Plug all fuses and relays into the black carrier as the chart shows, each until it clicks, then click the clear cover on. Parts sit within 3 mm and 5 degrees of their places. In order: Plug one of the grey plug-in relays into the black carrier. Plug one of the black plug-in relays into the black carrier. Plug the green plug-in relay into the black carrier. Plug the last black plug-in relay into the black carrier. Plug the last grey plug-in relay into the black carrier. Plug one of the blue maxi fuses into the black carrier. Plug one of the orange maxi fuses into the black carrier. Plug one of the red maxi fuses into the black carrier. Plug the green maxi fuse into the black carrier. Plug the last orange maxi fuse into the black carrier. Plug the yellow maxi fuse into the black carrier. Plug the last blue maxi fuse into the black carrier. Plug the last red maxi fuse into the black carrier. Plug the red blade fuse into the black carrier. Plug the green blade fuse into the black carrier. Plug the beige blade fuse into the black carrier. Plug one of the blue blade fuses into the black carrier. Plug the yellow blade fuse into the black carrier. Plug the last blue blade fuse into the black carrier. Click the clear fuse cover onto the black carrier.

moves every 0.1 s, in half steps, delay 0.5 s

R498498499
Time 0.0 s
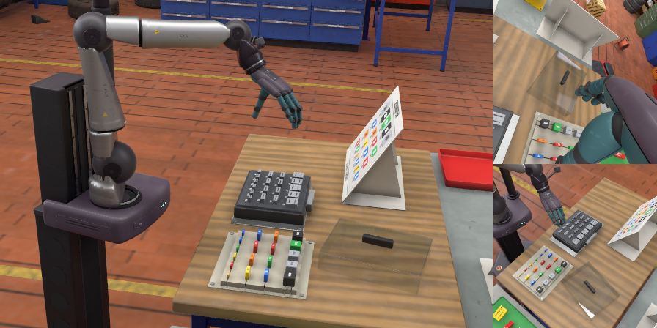C524 R525647661500600500592500460096t515488623i521606624m504606625r487607622l472604602e410595659

hold
Ri501500500r500489501l500498501
Ri502500500m501500500r500458494l502476507
Ri502500500m502500500r502437467l506446496
Rm502500500r503450448l507439468
Rl505462455
Rl501489465
Rl500500486
Rr500500495l501500495
R497500498l501501496 B495499500
Rr500501497l500501497 B482496500
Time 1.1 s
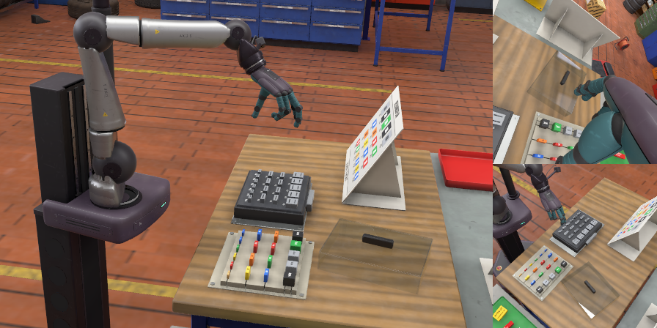C524 R525647661500600500592500460096t515488623i523606624m506606625r490540580l478541586e410595659

B467492500
B458490500
B460491500
B471494500
B487497500
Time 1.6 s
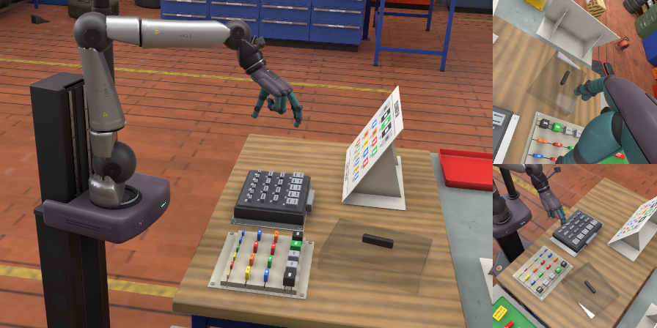C524 R524648661500600500592500460096t515488623i523606624m506606625r490540567l479539560e407595659

hold
hold
hold
hold
hold
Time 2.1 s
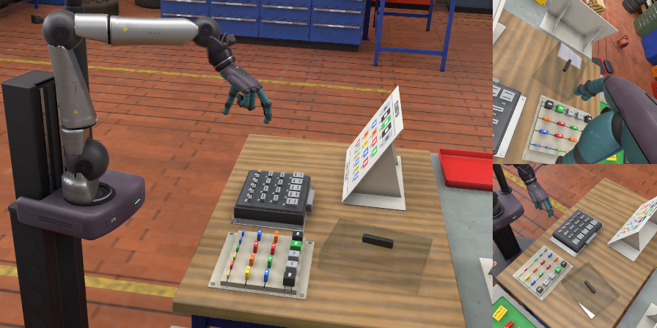C524 R503647665500600500592500460096t515488623i523606624m506606625r490541566l479539559e390595662

hold
hold
hold
R498508499e500508500
R498522499e500522500
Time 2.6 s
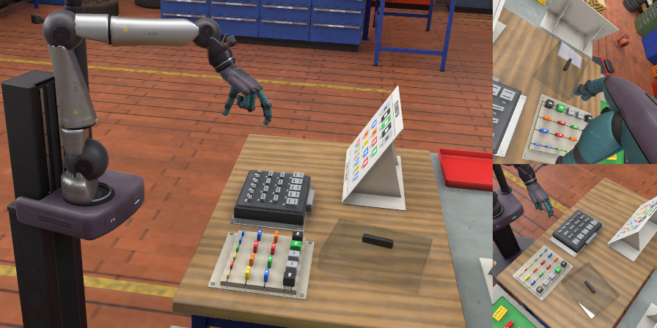C524 R505648664500600500592500460096t515488623i523606624m506606625r490541566l479539559e390595662

R498540499e500538500
R497558498e500550500
R497566498e500556500
R497564498e500558500
R498560499e500558500
R498558499e500558500
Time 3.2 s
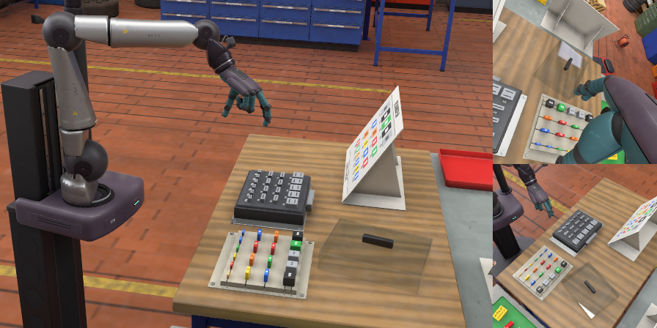C524 R505650665500600500592500460096t515488623i523606624m506606625r490541566l479539559e390597662

R498556499e500558500
R498556499e500558500
R498552499e500558500
R498542499e500558500
R497526498e500542500
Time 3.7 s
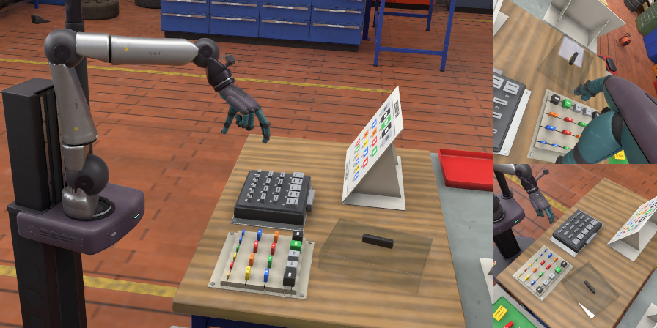C524 R505663665500600500592500460096t515488623i523606624m506606625r490541566l479539559e390608662

hold
hold
R499502497
hold
hold
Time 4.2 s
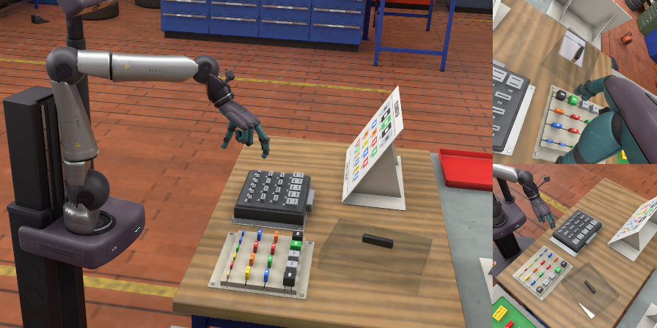C524 R505673665500600500592500460096t515488623i523606624m506606625r490541566l479539559e390619662

R498500499
R499500497t500504501i500494501m500495500
R505508487500496500500t500512501i500485501m500488500
R515518474500494500500i501486501m500488500
R530538448500490500500t500513500i501489500m500488500
R544554429500490500500t500512500i500489500m500488500
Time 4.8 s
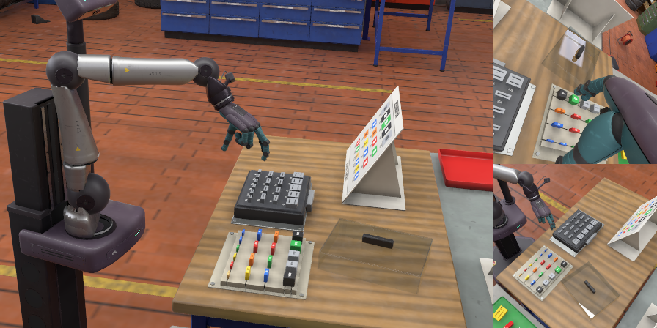C524 R505673664500600500592500460096t515488623i523606624m506606625r490541566l479539559e390620662

R554566411500488500500t500513500i500489500m500488500
R561572404501490498500t500513500i500489500m500488500
R563574400501488498500t500510500i500495500m500493500
R563574398501490498500t500503500i500496500m500495500
R563574398499490497500t500502500m500496500
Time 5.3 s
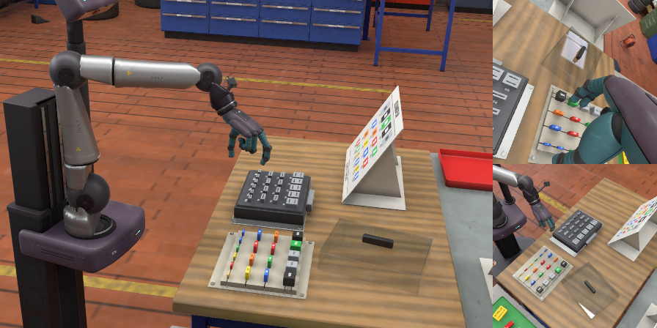C524 R509678659499600500593500464068t515505624i524586626m506589625r490541566l479539559e394620662

R563576398498490499500t500504499i500495499m500496499r500500499
R561580401498488499500t500502500i500499500m500499500
R559584403498488499500
R556588408501488498500
R552590415501490498500
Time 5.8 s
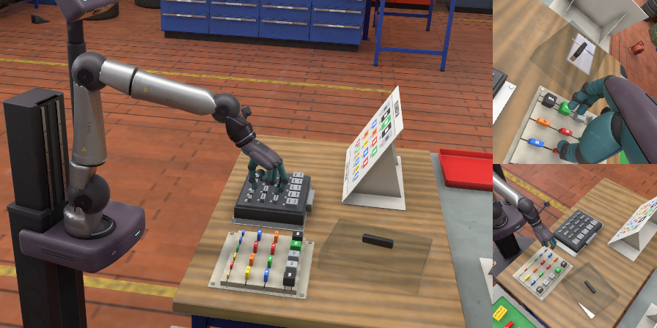C524 R522692640499600500596501472044t515517624i524576626m506576625r490541566l479539559e410621661

R539582434
R525570454
R511546477499498497500
R504524489
hold
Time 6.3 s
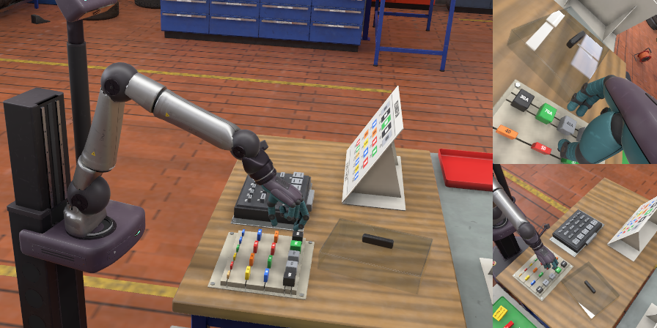C524 R534709621499600500598501480041t515519624i524574626m506575625r490540566l479539559e429626652

hold
hold
hold
hold
hold
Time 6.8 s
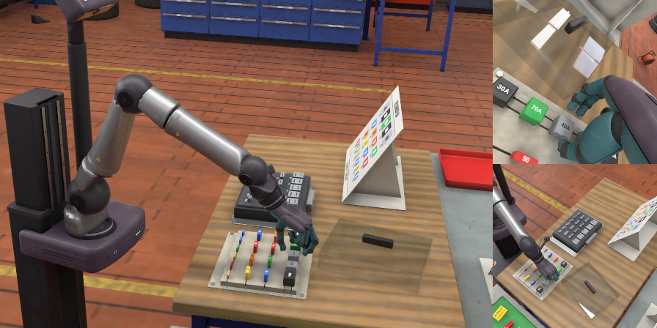C524 R538718615500600500598500481041t515519624i524574626m506575625r490540566l479539559e435629647

hold
R496498500
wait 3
R498506499500498500500
R500516500500496500500
R500526500500494500500
R499528502500492500500
R497520501
hold
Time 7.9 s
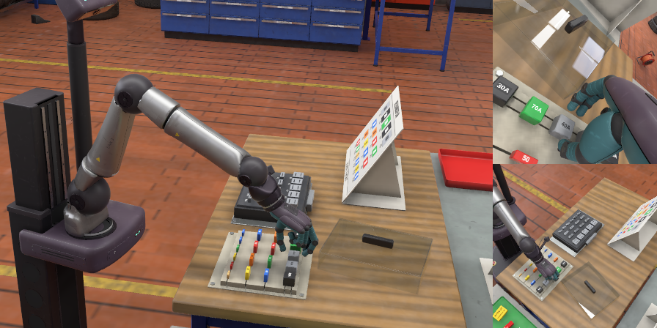C524 R537718615500600500598500481041t515519624i524574626m506575625r490540566l479539559e435629647

hold
hold
hold
Rt500504500i500494500m500495500
hold
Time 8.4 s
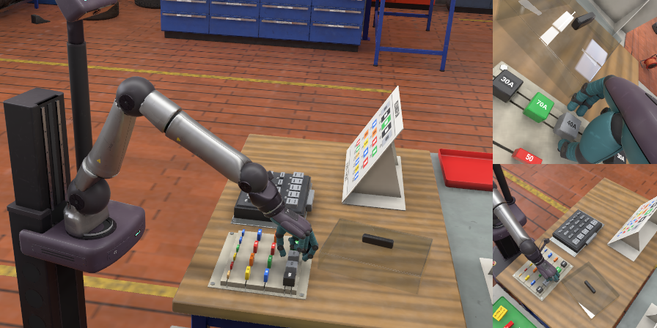C524 R538723616500600500599500485041t515519624i524574626m506575625r490540566l479539559e436630644

Rt500504500i500494500m500495500
Rt500504500i500494500m500495500
Rt500504500i500494500m500495500
Rt500504500i500494500m500495500
Rt500501500i500499499m500495500
Ri499497499m500499500
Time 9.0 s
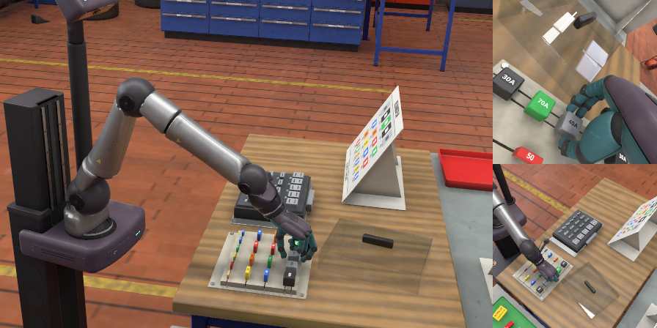C524 R537723616500600500599500486032t515523624i524569626m506570625r490540566l479539559e436630644

Rt501512497i499491498m500495498r500500499l500500499
Rt502524492i498485496m500490495r500500497l501500497
Rt503532488i497482494m500486493
Rr500500497l501501497
R498488499i497481493m499486494r500500497l501501498
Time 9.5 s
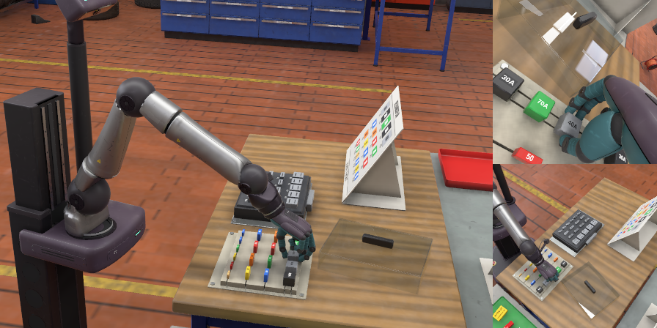C524 R538723616500600500599500485026t515524625i524566626m506565626r490540566l479539559e436630644

R498470499l500500498
R500444512r500500497l500500498
R502420532
R505418563500502500500r500501497l500501498
R508430593
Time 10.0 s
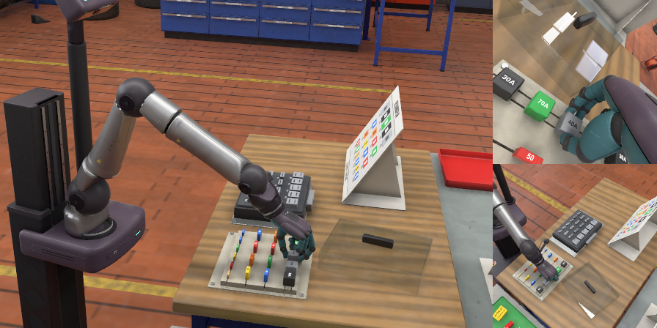C524 R538723616500600500599500485022t516527624i524565626m507564625r490540562l479540556e436630644

R511452620
R513472633r499501498l500501499
R513486640500502500500
R514492643
R514494643
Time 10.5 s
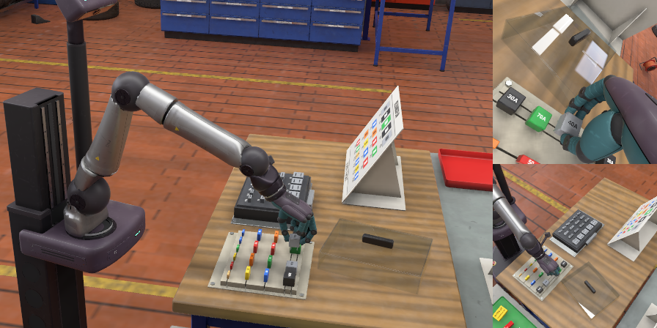C524 R538710623500600500599500485022t515527624i524564626m506564625r491541558l479540553e432627651

R514496643
R514496643500502500500
R514496643
R513496644
R512496642
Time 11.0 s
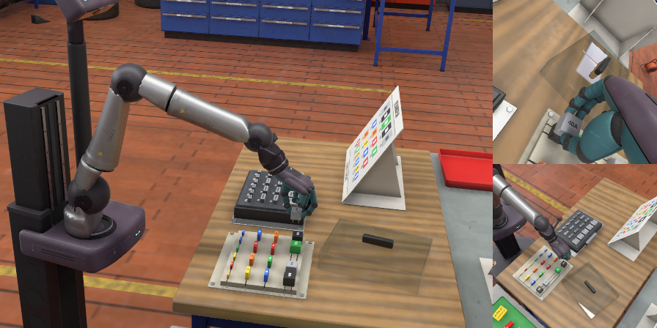C524 R542707650500600500599500484022t515527624i524564626m506564625r490542556l478541552e431626661

R512496642
R512496642501502498500
R513496644
R513496644
R515496641500502500500
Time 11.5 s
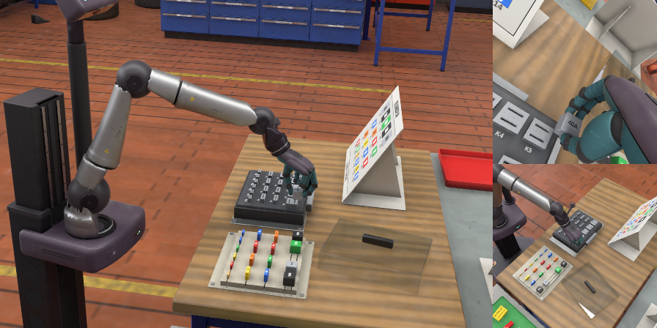C524 R545707678500600500599500483022t515527624i524564626m506564625r490542556l478541551e433627672

R512498637
R511504620
R506514592
R503518558
R500514528
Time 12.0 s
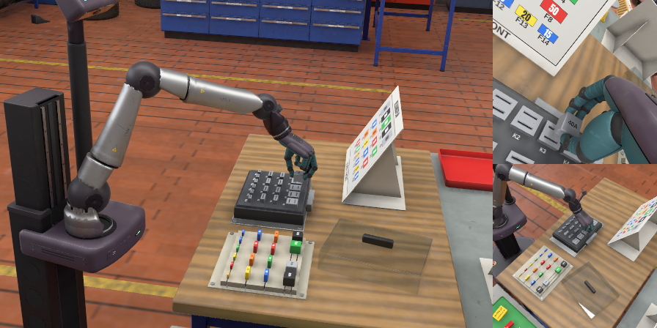C524 R548706707500600500598500482022t515527624i524564626m506564625r490542556l478541551e438632684

hold
hold
R497500501
hold
hold
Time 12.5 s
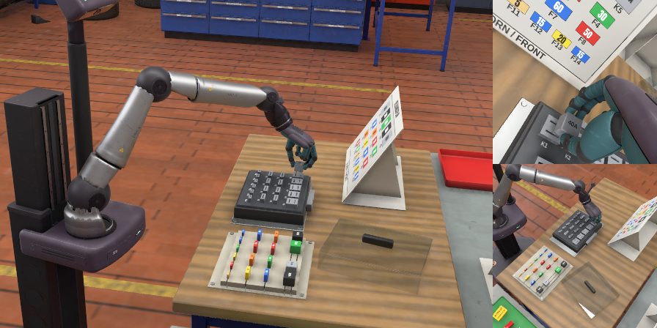C524 R550709724500600500598500481022t515527624i524564626m506564625r490542556l478541551e442637692

R496500500503500499500
hold
R496502500
R498504499
R498508499
R498510499
R497516498
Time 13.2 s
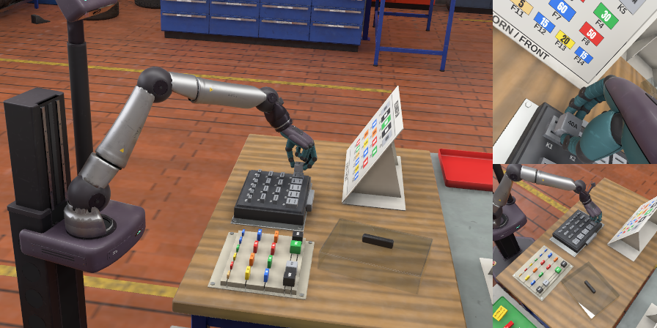C524 R550709725500600500598500482022t515527624i524564626m506564625r490542556l478541551e442637692

R495524497
R495536497
R492544498
R492540498
R494534499
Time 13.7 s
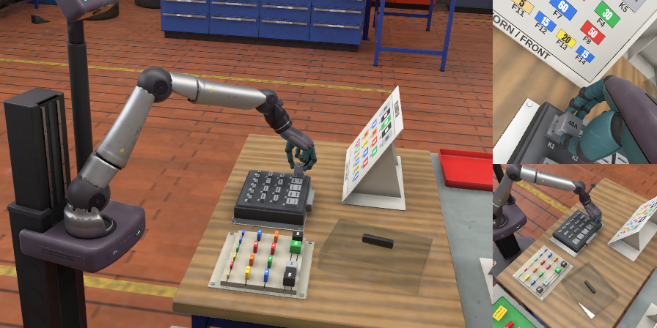C524 R550710725500600501598500482022t515527624i524564626m506564625r490542556l478541551e442637692

R497520498
R498506499
R498504499
hold
hold
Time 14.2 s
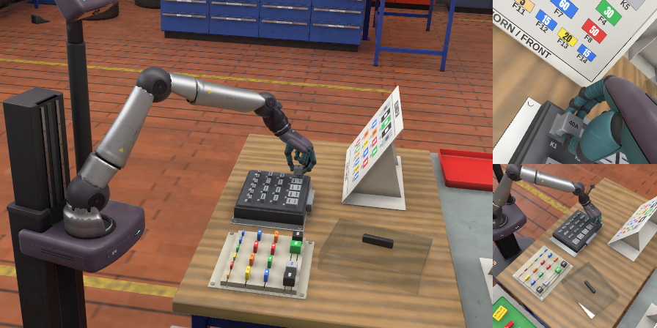C524 R549713724501600502598499482022t515527624i524564626m506564624r490542556l478541551e442638693

hold
R498504499t503523493i498487496m499489496r500501500
R498498499t501508498i499495499m500496499
R498482499t500499500i500501500m500501500r500499500
R496464495t500497500i500503500m500503500r500499500
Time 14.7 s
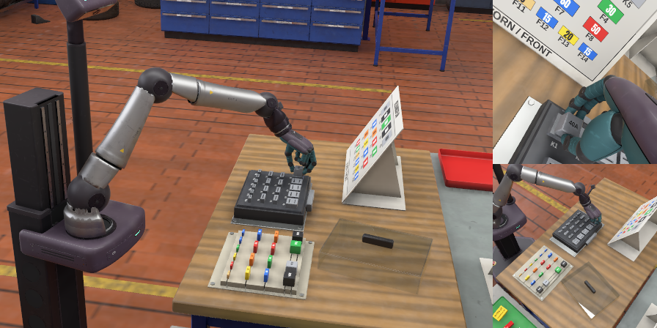C524 R550713725500600501598500481022t514527624i524564626m506564625r490542556l478541551e443638693

R494448478t500496500i500505500m500505500
R492444451t500492500i500511500m500510500r500498502l500499501
R489466417t501494500i500508499m500507500r500499506l501498506
R488488386t501497500r500499505
R486504366i500501500m500501500l500499503
R485512356r500500502l500500502
R484514354r500500502l500500502
R484514354r500500502
